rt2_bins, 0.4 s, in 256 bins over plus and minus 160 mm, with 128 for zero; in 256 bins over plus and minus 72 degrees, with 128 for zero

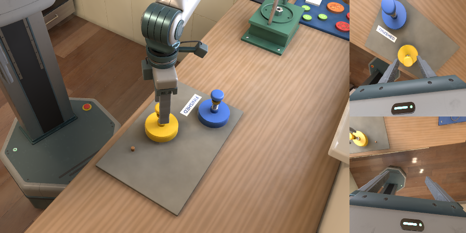R 496 -250 1172, 0 0 -100, 0 -100 0, 128. L 618 104 964, 0 0 -100, 85 -53 0, 64. Camera 1029 -265 1624, -44 44 -78, 68 73 4

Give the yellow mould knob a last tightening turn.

0 128 128 128 128 128 128 0 115 126 166 128 128 128 127
